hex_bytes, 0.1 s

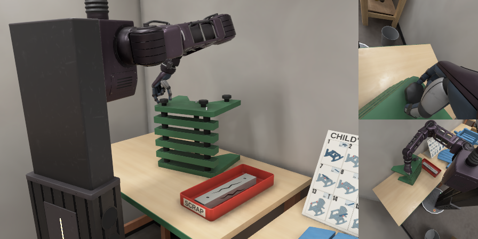R -74 247 1264, 25 97 -7, -93 26 26, 27, tips 12 12 104, 12 67 105, 5 36 62, -8 34 55, -18 33 49. Base. Camera 1290, -1 26 97, 100 4 0

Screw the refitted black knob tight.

8097F67FF7FD75155AA96800800800800800800800800800800800800800800800800800800
